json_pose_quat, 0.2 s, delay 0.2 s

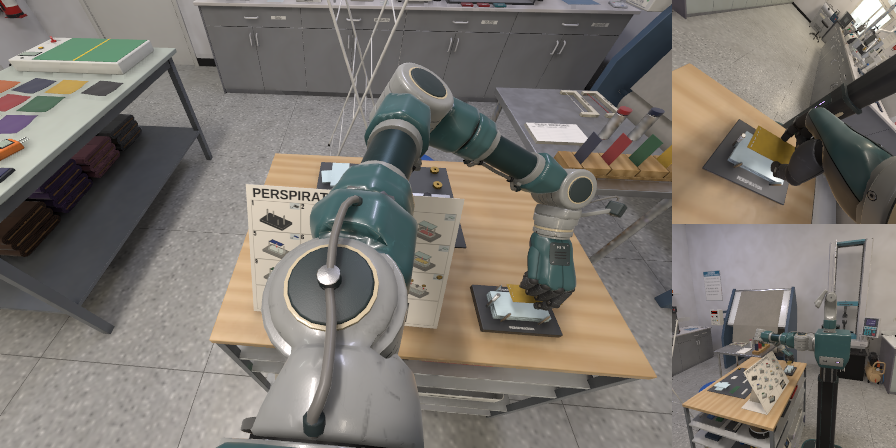R -336 -375 101, 0 2 -100, 1 100 2, 22, tips 14 21 124, 15 72 125, 6 45 63, -10 43 56, -22 42 51. Base. Head -86 50. Camera 53 -83 642, 5 -64 -77, -100 -7 0
{"arm": {"position": [-0.336, -0.375, 0.101], "rotation": [0.002, -0.006, -1.000, -0.008], "gripper": 0.022, "thumb": [0.014, 0.021, 0.124], "index": [0.015, 0.072, 0.125], "middle": [0.006, 0.045, 0.063], "ring": [-0.010, 0.043, 0.056], "little": [-0.022, 0.042, 0.051]}, "base": [0.000, 0.000, 0.000], "head": [-1.498, 0.874]}

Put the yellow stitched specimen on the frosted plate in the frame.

{"arm": {"position": [-0.334, -0.378, 0.067], "rotation": [0.011, -0.002, -1.000, -0.012], "gripper": 0.007, "thumb": [0.014, 0.030, 0.123], "index": [0.016, 0.064, 0.124], "ring": [-0.011, 0.042, 0.056]}, "head": [-1.496, 0.874]}
